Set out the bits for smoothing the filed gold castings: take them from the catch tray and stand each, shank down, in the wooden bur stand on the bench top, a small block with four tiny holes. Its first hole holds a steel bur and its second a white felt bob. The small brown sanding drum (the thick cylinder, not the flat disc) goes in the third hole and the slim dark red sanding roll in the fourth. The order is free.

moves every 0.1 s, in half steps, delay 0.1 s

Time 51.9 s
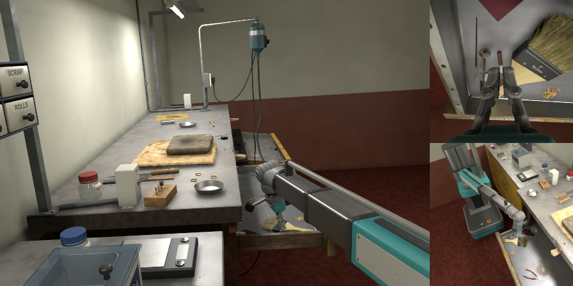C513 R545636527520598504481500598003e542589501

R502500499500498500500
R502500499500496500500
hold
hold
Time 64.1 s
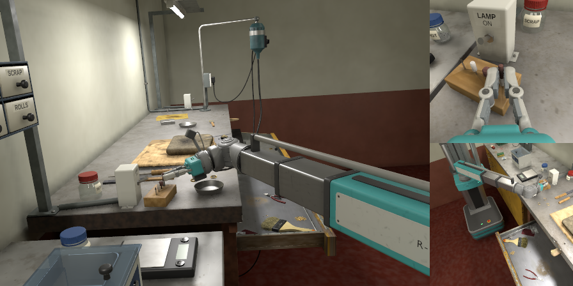C513 R460574487407520468467500595005e516564481

hold
hold
R500500500502500499510
R500500500502500499505
hold
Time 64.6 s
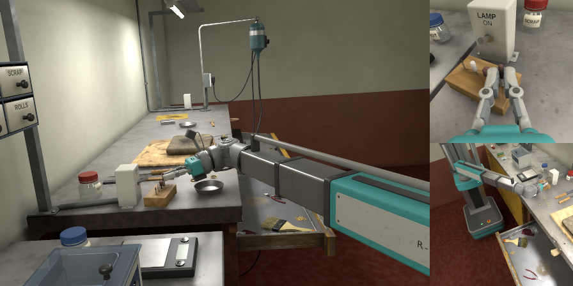C513 R460574487407520468467499595008e516564481

hold
hold
hold
R516494505499500503500
R535490512498500504500
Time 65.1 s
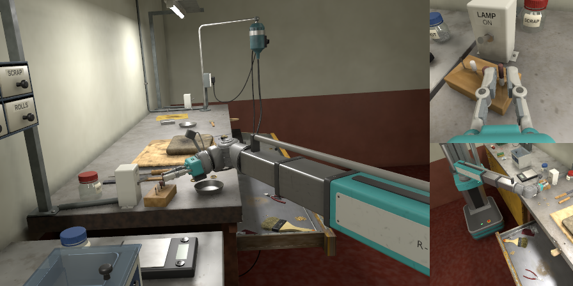C513 R461574488407519468467499594011e517564481

R548492523498504504500
R554496534500508500529
R562500541500512500500
R566500543500512500540
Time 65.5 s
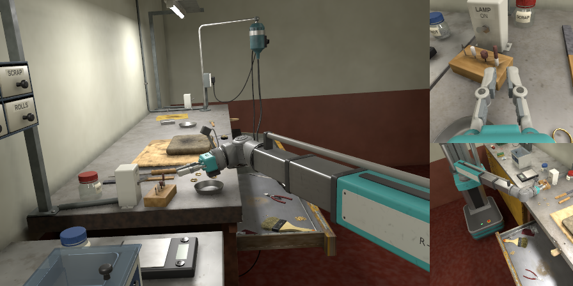C513 R473573495405518473473500596017e528564485

R561500539500510500540
R550498531500508500540
R528498516500506500538
R507500505
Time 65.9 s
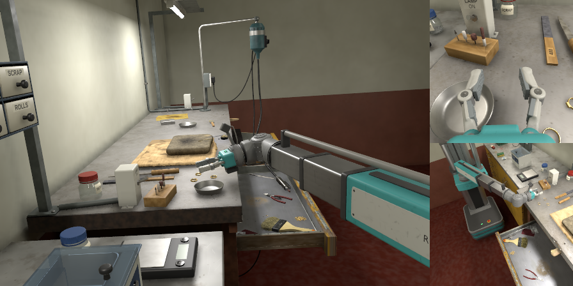C513 R484573501404517479479500598050e538564488

hold
hold
hold
hold
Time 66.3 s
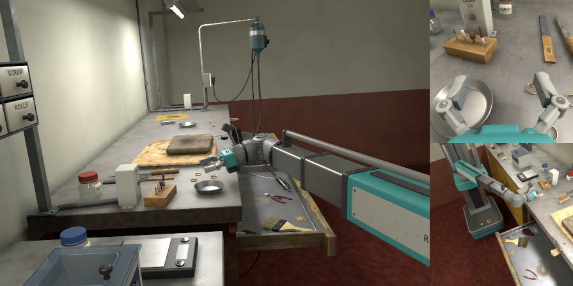C513 R483573501404518479479500598070e538564488

hold
hold
hold
hold
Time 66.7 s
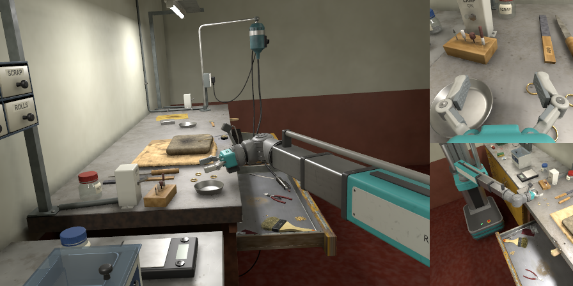C513 R483573501404518479479500598070e538564488

hold
hold
hold
hold
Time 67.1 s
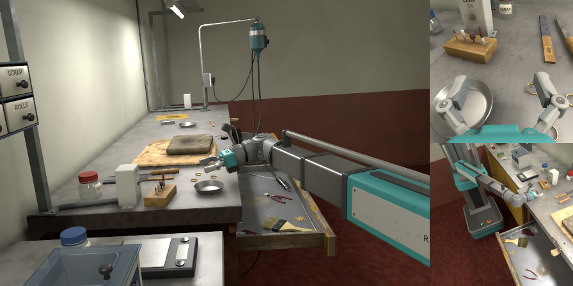C513 R483573501404518479479500598070e538564488

done
